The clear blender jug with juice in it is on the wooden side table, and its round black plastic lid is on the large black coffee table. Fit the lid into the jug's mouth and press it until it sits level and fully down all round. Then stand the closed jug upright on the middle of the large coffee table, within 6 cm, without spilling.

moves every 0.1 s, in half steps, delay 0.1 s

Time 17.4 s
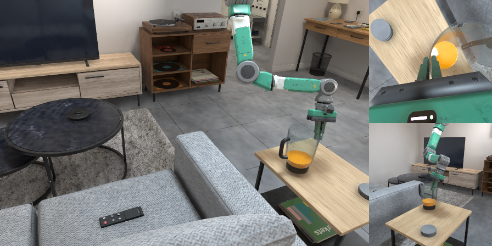C530 R655664511496594465400493493007e573602549

R500514500
R500510500501500504500
R498506501
R498504501
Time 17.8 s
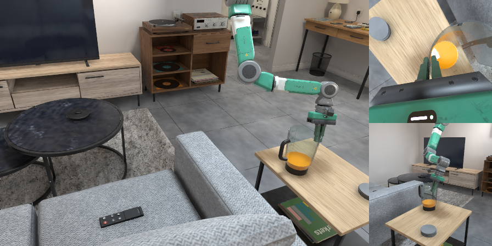C530 R656666510495594466401492493007e574602549

hold
R496504499
hold
hold
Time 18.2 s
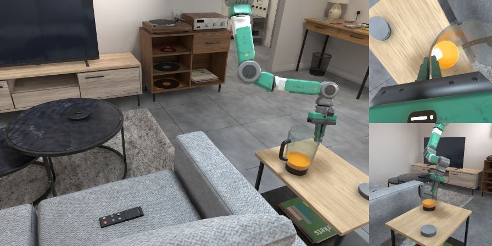C530 R656666510495594466401492493007e575602549

R498494501499500504500
hold
hold
hold
